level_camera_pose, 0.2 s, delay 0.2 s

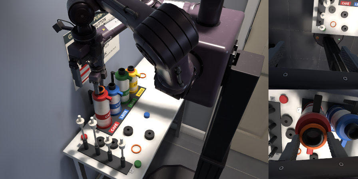R -181 827 929, 0 100 0, 26 0 97, 53. L -141 477 611, 0 100 0, 47 0 88, 110. Base. Camera 1111, 0 67 74, 100 0 0
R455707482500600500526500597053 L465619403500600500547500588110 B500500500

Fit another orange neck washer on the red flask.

R455711482500600500526500597047
